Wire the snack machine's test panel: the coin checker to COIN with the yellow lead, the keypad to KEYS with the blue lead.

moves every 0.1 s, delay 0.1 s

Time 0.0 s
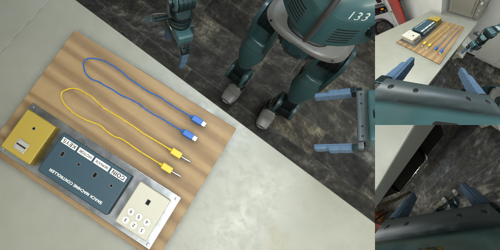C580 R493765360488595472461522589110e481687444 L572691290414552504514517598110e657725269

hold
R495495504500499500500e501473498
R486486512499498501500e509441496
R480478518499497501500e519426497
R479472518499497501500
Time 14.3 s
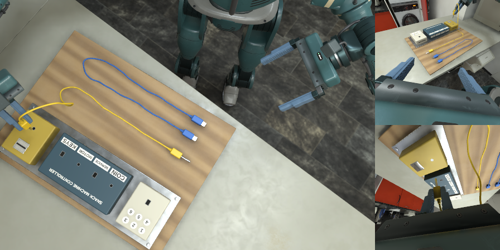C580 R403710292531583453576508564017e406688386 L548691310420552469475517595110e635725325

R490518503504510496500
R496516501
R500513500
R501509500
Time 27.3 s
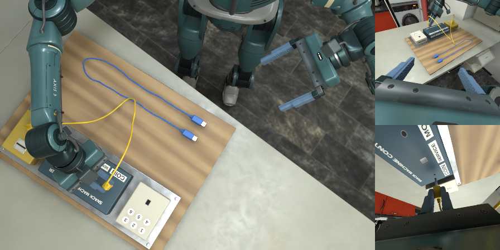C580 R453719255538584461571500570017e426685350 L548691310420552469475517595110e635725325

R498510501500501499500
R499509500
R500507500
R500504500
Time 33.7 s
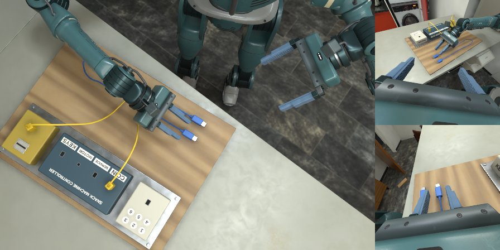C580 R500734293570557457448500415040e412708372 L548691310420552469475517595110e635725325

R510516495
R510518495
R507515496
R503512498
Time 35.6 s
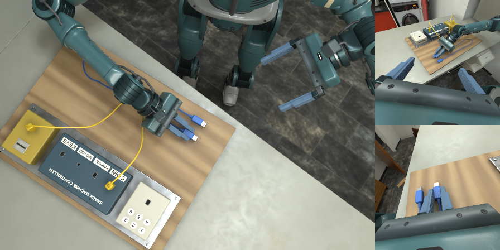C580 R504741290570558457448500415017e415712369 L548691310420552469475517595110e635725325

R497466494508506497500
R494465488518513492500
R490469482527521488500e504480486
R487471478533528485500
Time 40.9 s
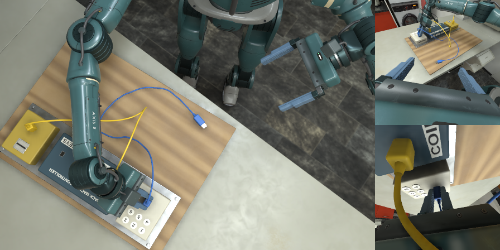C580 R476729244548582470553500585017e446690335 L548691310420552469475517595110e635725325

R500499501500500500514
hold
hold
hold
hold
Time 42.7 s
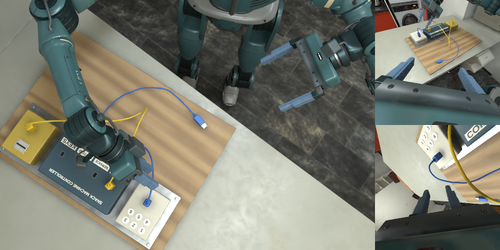C580 R483706262552574458464563569040e426685351 L548691310420552469475517595110e635725325

R526500543469467519500
R527502543469467520500
R526504542469469520500
R524508539470471520500
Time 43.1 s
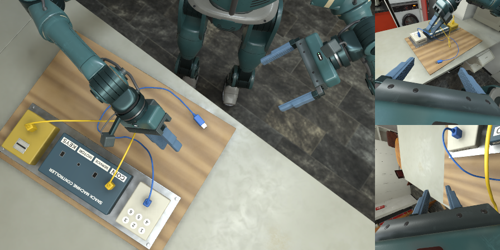C580 R494707280554568452425566509040e417688361 L548691310420552470475517595110e635725325

R520518534473474519500
R517529528476478518500
R514539524479481516500e495512511
R512544521481483515500
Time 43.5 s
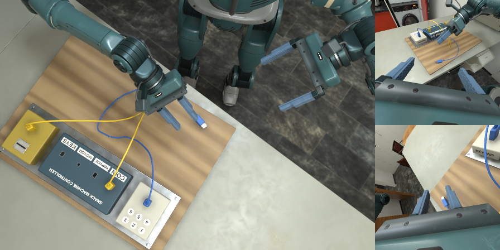C580 R503716296556562445418531452040e412693369 L548691310420552470475517595110e635725325

R510541518483486513500
R509535515486488511500
R506523510490492508500
R503513505495496504500
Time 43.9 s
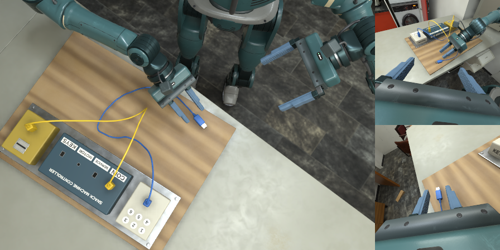C580 R507731303556559442425506434040e411699371 L548691311420552469475517595110e635725326

R501504502
R500501500
R500500500500500500500
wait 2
R503508495500502500500
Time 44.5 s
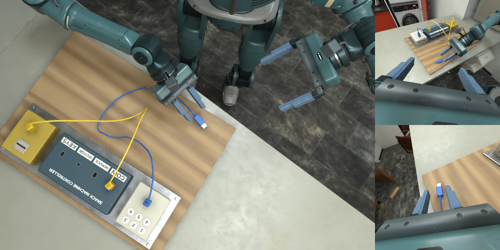C580 R508734304556559442428500431040e411701371 L548691310420552469475517595110e635725326

R506516490500504500500
R507519491500504500500e508512488
R505516494e506509492
R503512497
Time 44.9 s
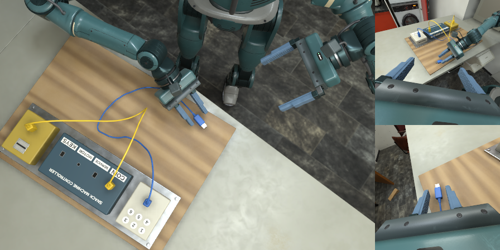C580 R510739301554559439425500434040e414705368 L548691310420552469474517595110e635725325

R501508499
R501504499
hold
R500501500
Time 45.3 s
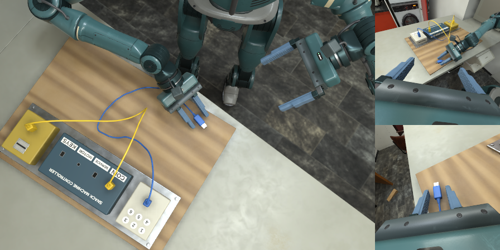C580 R511743300554558439425500434040e415707367 L548691310420552469475517595110e635725325

R499501500500500501460
hold
R500501500
hold
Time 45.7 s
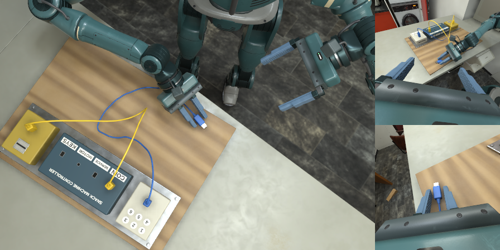C580 R511743300553559439425499434025e415707367 L548691311420552469475517595110e635725325

hold
R500501500
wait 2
R500494500
R500486500501501499500
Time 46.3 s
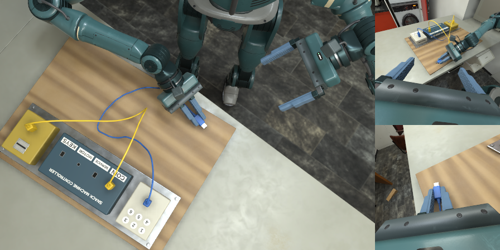C580 R511743300553559439425499434017e415707367 L548691311420552469475517595110e635725325

R498473499502502498500
R494463498505504495500
R485456495512510490500e493472505
R477452493519516484500
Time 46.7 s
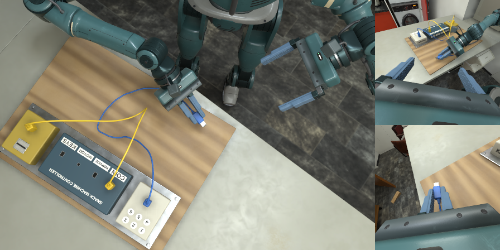C580 R509731300553560440422507438017e414702367 L548691310420552469475517595110e635725325

R471450492524520479500
R467451491527524477500
R464453491529526477500
R462458491530526478500
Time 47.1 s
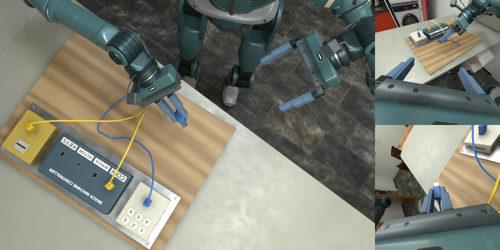C580 R496710296553564445416548475017e411692372 L548691310420552469475517595110e635725325

R457470489530528478500
R451483487530530479500e497491508
R445494485530531480500e497494508
R441500484531531480500e499496503
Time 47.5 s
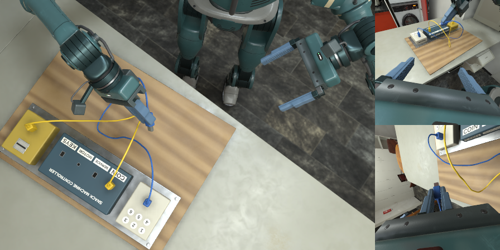C580 R477698291553570453438570534017e409687375 L548691310420552469475517595110e635725325

R439505484531532481500e500497501
R439505484530533483500
R439505484530535484500
R440505484530535485500
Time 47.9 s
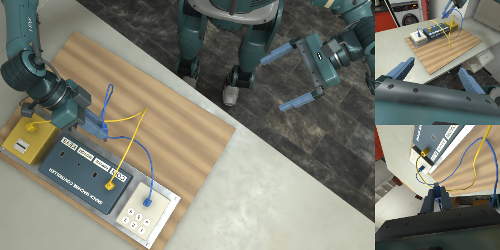C580 R451699284552575460485554583017e409685375 L548691310420552469474517595110e635725325

R441505484529535486500
R443507485528534488500
R453514488523529491500
R465523491517522494500
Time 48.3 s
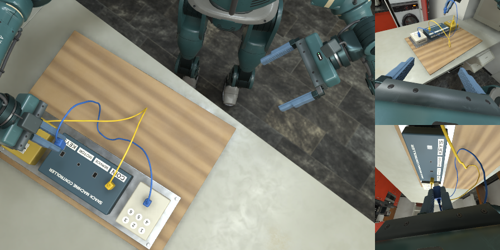C580 R427701278550580467538513592017e414682366 L548691310420552469474517595110e635725325

R479533495510513497500
R491539497504505499500
R497536499
R500529500
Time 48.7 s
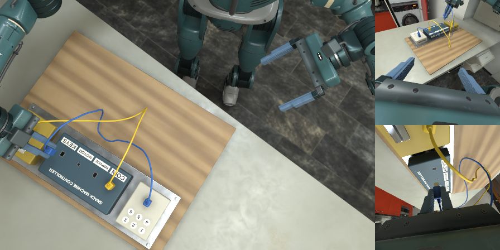C580 R419717276549582470553500585017e416686362 L548691310420552469475517595110e635725325

R500519501
R500511501
R500505500
hold
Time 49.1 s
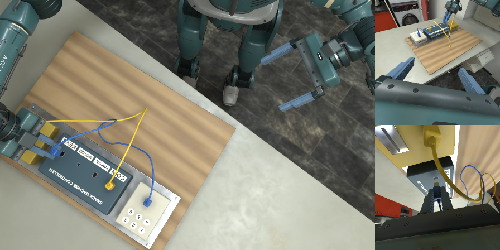C580 R419722276549582470553500585017e415689363 L548691310420552469475517595110e635725325

hold
R500500500500501500500
hold
hold
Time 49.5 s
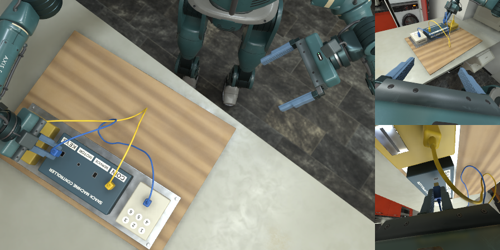C580 R419723276549582469553500585017e415689363 L548691310420552469475517595110e635725325

hold
R501505500
R502509500
R501511500
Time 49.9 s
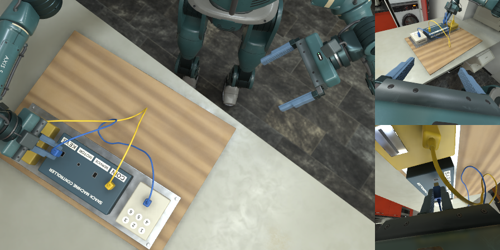C580 R419724276549582469553500585017e415689363 L548691310420552469475517595110e635725325

R500509500
R500507500
R500505500
R500505500
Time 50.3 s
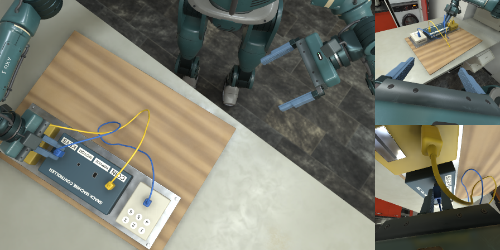C580 R420727276549582469553500585017e415691364 L548691311420552469475517595110e635725325

hold
hold
hold
hold
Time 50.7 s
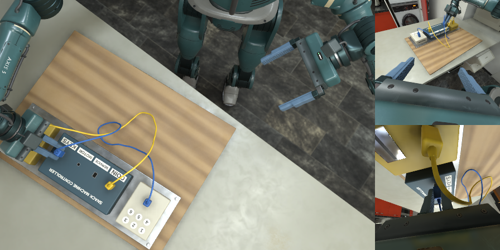C580 R420727276549581469553501585017e415691364 L549691311420552469475517595110e635725325

hold
R500510500
R500516500
R500520500
R500524500501499500500
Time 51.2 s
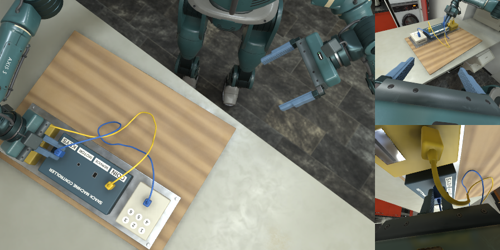C580 R420728276549581468554501584017e415692364 L549691311420552469475517595110e635725325

R500524500
R500520500
R500515500
R500510500
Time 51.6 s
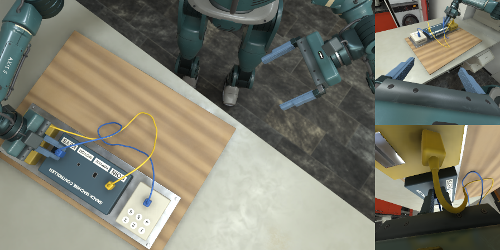C580 R420729276550580467553502585017e414693364 L549691311420551469474517595110e635725325

R500505500
R500500500
R500499500
hold
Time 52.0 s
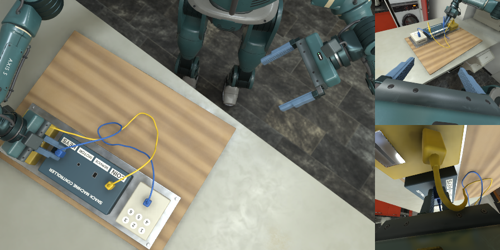C580 R420730276550581469553501585017e415692364 L549691310420552469474517595110e635725325

hold
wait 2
R500499500501500500514
hold
hold
